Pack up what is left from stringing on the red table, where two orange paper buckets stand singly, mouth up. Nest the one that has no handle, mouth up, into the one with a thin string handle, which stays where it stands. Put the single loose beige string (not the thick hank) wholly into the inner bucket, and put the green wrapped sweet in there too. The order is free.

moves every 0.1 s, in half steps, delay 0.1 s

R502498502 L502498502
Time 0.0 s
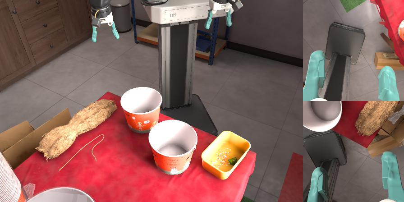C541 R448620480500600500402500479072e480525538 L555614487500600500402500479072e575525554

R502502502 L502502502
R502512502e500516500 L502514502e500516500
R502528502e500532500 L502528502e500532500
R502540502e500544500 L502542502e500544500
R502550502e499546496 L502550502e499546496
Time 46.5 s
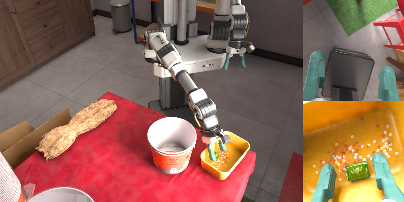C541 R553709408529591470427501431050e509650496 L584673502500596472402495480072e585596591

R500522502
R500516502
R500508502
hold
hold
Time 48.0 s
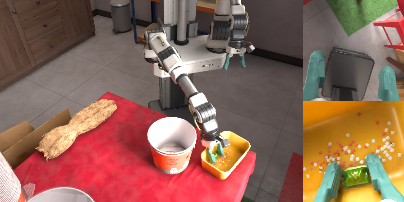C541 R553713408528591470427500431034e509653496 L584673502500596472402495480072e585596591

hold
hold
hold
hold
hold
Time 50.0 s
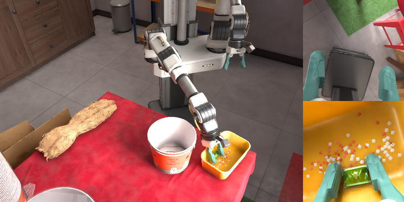C541 R553713408528591470427500431034e509653496 L584673502500596472402495480072e585596591

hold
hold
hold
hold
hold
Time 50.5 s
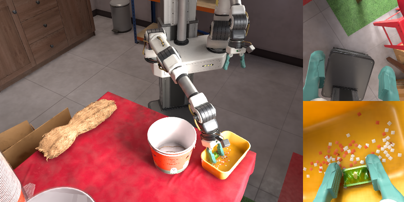C541 R553713408528591470427500431034e509653496 L584673502500596472402495480072e585596591

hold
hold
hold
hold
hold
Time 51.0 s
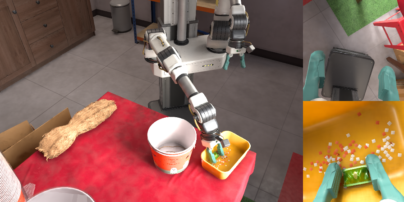C541 R553713408528591470427500431034e509653496 L584673502500596472402495480072e585596591

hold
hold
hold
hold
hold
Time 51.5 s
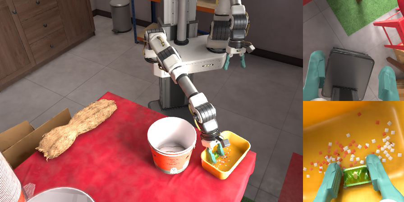C541 R553713408528591470427500431034e509653496 L584673502500596472402495480072e585596591

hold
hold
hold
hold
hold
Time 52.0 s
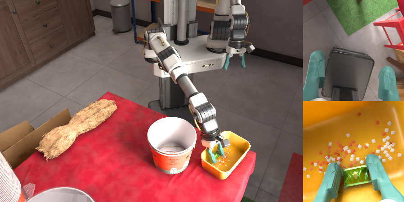C541 R553713408528591470427500431034e509653496 L584673502500596472402495480072e585596591

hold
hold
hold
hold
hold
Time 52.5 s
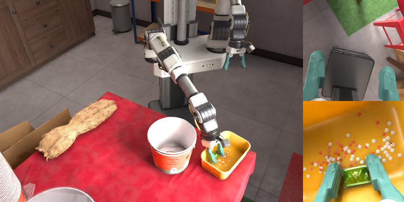C541 R553713408528591470427500431034e509653496 L584673502500596472402495480072e585596591

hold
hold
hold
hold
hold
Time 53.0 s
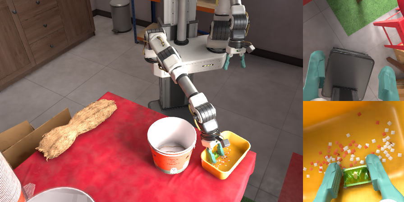C541 R553713408528591470427500431034e509653496 L584673502500596472402495480072e585596591

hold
R504498503
R508496501498500498500
R514496500496500497500
R521496498495500495500
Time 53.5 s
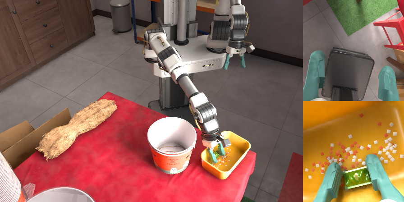C541 R554713408529591470427500431033e510653496 L584673502500596472402495480072e585596591

R525498498
R525498498496500497500
hold
hold
hold
